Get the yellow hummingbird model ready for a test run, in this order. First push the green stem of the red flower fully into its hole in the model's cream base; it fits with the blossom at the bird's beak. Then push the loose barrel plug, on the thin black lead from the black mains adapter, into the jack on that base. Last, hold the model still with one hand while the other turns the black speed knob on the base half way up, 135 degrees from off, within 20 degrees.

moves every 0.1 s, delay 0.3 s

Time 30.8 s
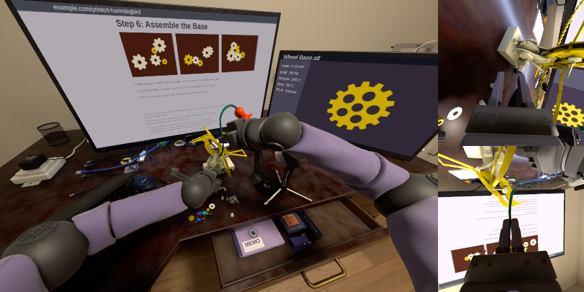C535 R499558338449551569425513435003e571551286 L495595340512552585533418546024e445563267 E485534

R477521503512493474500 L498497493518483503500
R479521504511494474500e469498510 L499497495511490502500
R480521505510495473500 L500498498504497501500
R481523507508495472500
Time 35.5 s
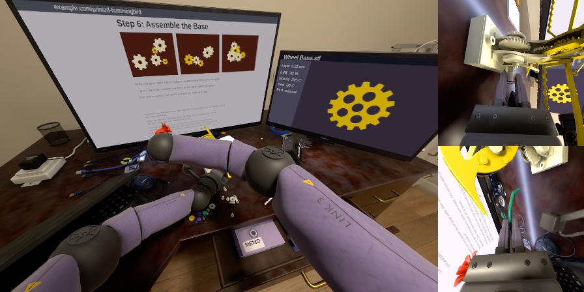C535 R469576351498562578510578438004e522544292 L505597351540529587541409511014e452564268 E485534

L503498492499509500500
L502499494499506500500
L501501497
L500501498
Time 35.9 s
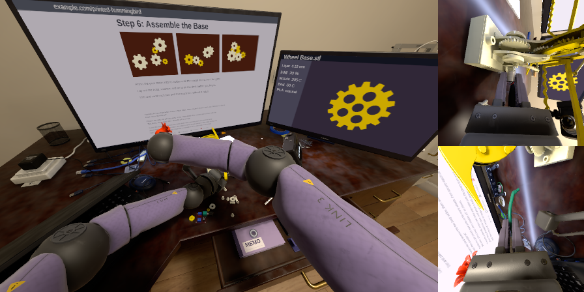C535 R469576351498562578510578438004e523544292 L507597348552531579542410508014e449562268 E485534

L500501498500500500510
hold
hold
hold
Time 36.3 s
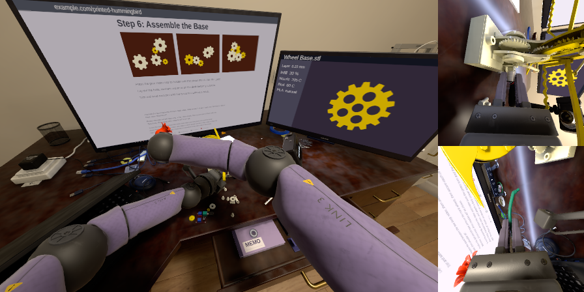C535 R469576351498562578510578438004e523544292 L507597347554530578541409507014e449563268 E485534

L500499498500500501500
hold
L500498498
hold
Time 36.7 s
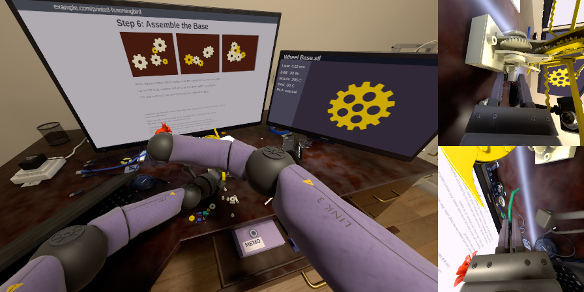C535 R469576351498562578510578438004e523544292 L507597347554531578542409507024e449563268 E485534

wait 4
L500498498
hold
hold
L496497492500499500500
L492495487499497500500
L488496490497492500500
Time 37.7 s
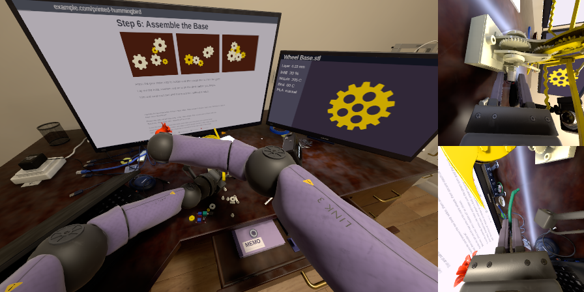C535 R469576351498562578510578438004e523544292 L507597347554531578542409507024e449563268 E485534

L487500495496487500500
L488501497497484499500
L489500498499483497500
L490499497500483495500
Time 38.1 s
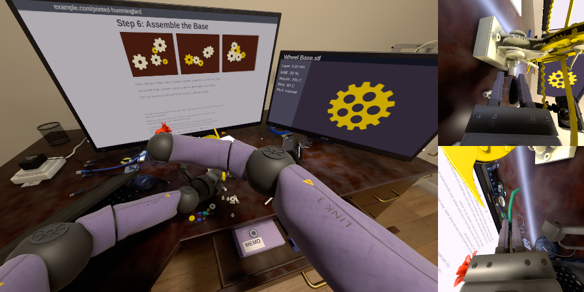C535 R469576351498562578510578438004e523544292 L503596344547534582541410514024e444559267 E485534

R501501498500501500500 L492498496502483494500e506509499
R506506499504505500500 L494496495504484494500
R511512500508509500500 L496495493505485493500
R513514501509510500500e494506497 L498493491506486491500
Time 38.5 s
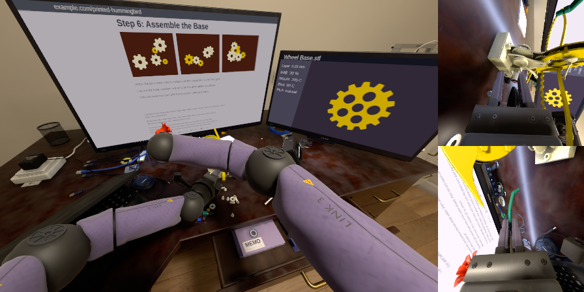C535 R469576351498562578510578438004e522544292 L498597343526533591531408524024e444562267 E485534

R512515500509510499500e490504496 L498492490508487490500
R512514500508510499500e488506495 L498491488510489490500
R511513500507509500500e489507495 L498491488510491491500
R509511499505506500500e491506496 L499494492506495494500
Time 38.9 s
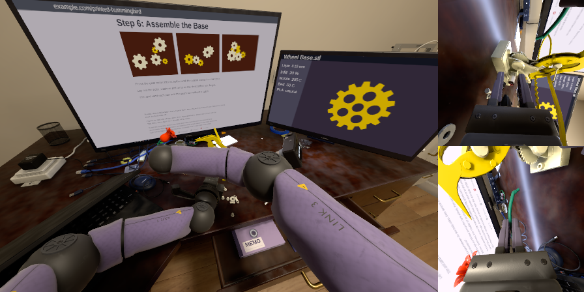C535 R473582352508553584503585447004e521547291 L496594340508523597514403522024e447568265 E485534

R507510499e496505497 L500498497502498498500
R506509499e499503498
R505508498
R503504498 L500499498
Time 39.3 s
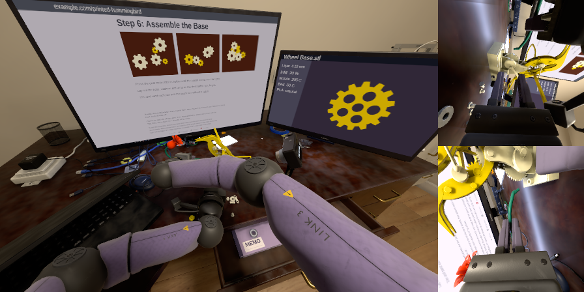C535 R477588353518545587498589455004e518548290 L495592337499512599501401512024e448572263 E485534

hold
hold
hold
hold
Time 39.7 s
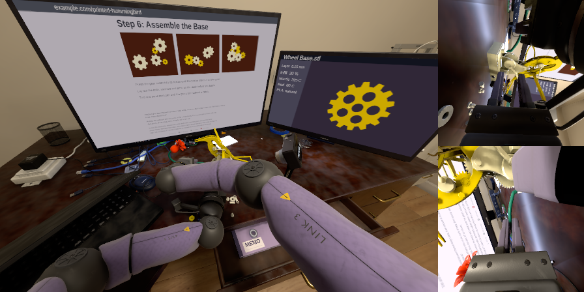C535 R479591353518545587498589454004e519549290 L495592337499512599501401512024e448572263 E485534

hold
L500500500
hold
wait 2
R501500499
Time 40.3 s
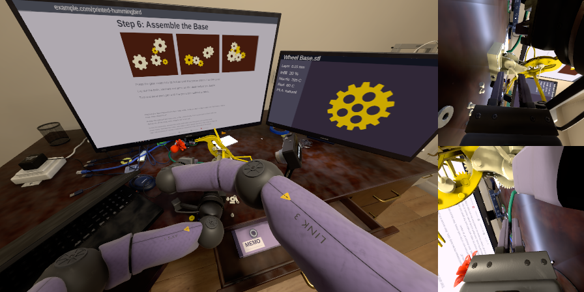C535 R479591353518545587498589454004e519549290 L495592337499512599501401512024e449572263 E485534

R502501499500501500500
hold
R502500498
R502501498501501500500
hold
R501500498
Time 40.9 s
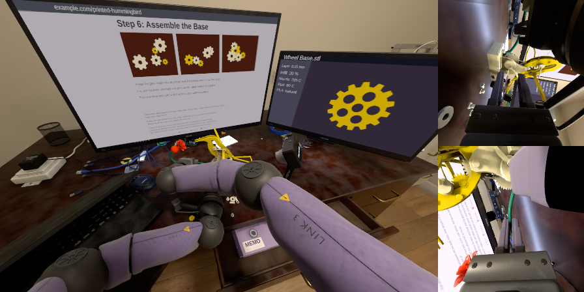C535 R479591353519545587498589454004e518550290 L495592337499512599501401512024e449572263 E485534

R500500498
R500501498e494499498
Re494497498
R499500498
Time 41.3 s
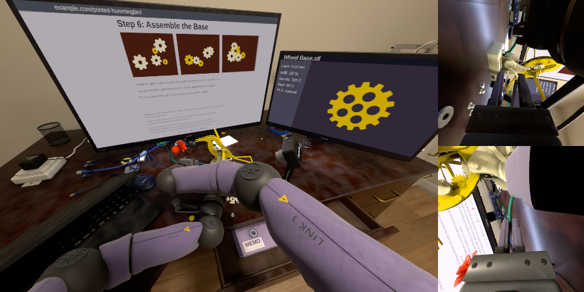C535 R479592354520544587498589455004e518550290 L495592337499512599501401512024e449572263 E485534

hold
R499501498
hold
R500499498499500503500
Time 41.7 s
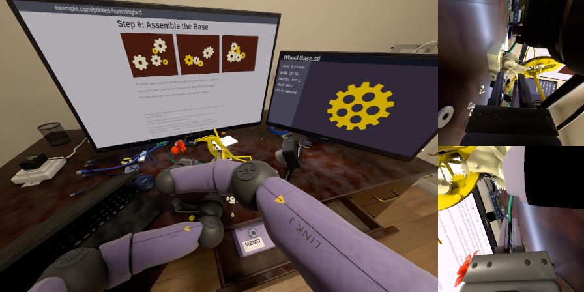C535 R479592354520544587498589455004e516549289 L495592337499512599501401512024e449572263 E485534

R501498498499500505500
R502498498499500505500
R502499499499500505500
R502499499499500505500
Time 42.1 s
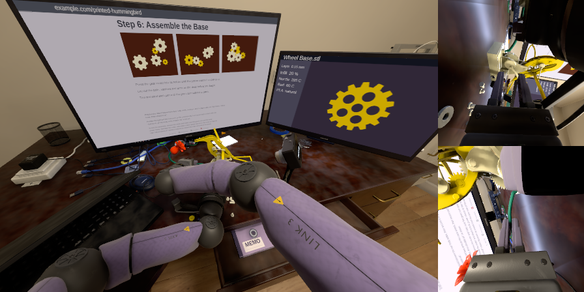C535 R478592353519545587496589455004e517549290 L495592337499512599501401512024e449572263 E485534

R502499499499500505500
R503499499499500505500
R503499499499500505500
R502499499499500505500
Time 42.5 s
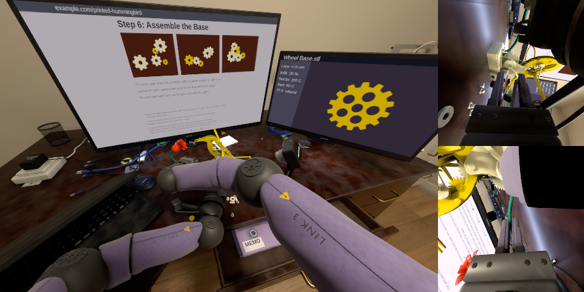C535 R479591354516547587490588454004e519548291 L495592337499512599501401512024e449572263 E485534

R502499499499500506500 L501499499
R502499499499500505500
R502499499499500505500
R502499499499500505500
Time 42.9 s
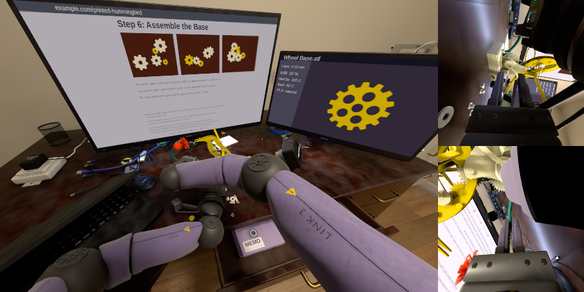C535 R479591354513549586485587453004e522547292 L495592337499512599501401512024e449572263 E485534

R502499499499500505500
R502499499499500505500
R502499499499500505500
R502499499
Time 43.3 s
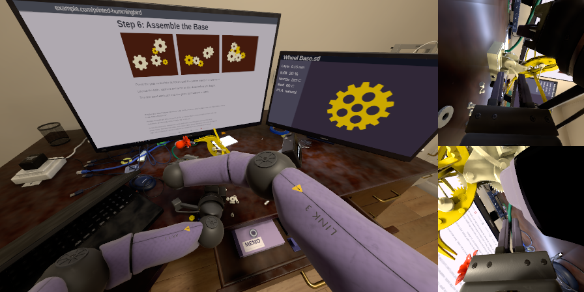C535 R480590354510550586479585452004e524546293 L495592337499512599501401512024e449572263 E485534

hold
R501500499500500501500
hold
hold
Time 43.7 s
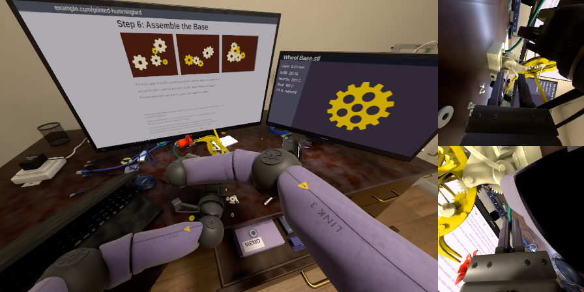C535 R480590354507552585475584451004e526545293 L495592337499512599501401512024e449572263 E485534

R502500499500500502500
R502501499499500504500
R503501499499500505500
R503501499499500505500
R503502499499500504500
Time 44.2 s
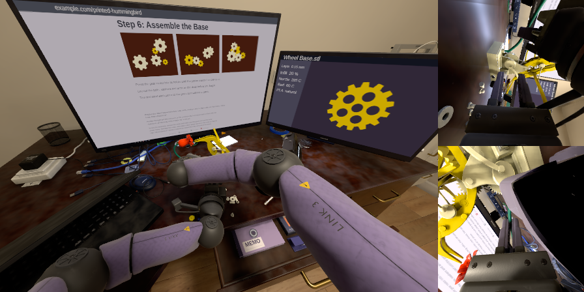C535 R481590354506552585473583451004e527545294 L495592337499512599501401512024e449572263 E485534

R502503499499500503500
R502503499499500503500
R502504499499500503500
hold
